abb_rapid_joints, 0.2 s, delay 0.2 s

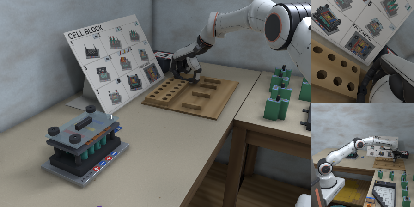R joints 44 57 48 12 50 -67, 716 -527 7, -1 -12 -99, 99 -11 0, 9, tips 25 44 154, 25 88 156, 9 62 95, -14 57 85, -30 57 77. Torso joints 395. Base. Camera 173 497 469, 51 -74 -44, -83 -56 0
MoveAbsJ [43.9,57.4,48.3,12.1,50.2,-66.9], vmax, fine, tool0;
g_MoveTo 9.3;
Set_thumb [24.8,44.1,153.9];
Set_index [25.0,87.7,156.4];
Set_middle [9.3,61.8,95.5];
Set_ring [-13.5,57.4,85.4];
Set_little [-29.7,57.3,77.0];
Set_torso [395.5];
Set_base [0.0,0.0,0.0];

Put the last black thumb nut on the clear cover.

MoveAbsJ [43.8,56.5,47.8,11.2,51.5,-66.5], vmax, fine, tool0;
g_MoveTo 0.0;
Set_thumb [24.6,47.4,153.3];
Set_index [25.1,84.3,155.6];
Set_middle [9.3,62.8,90.1];
Set_ring [-14.5,58.4,81.4];
Set_little [-30.1,58.9,72.9];
Set_base [-0.1,-0.1,0.0];
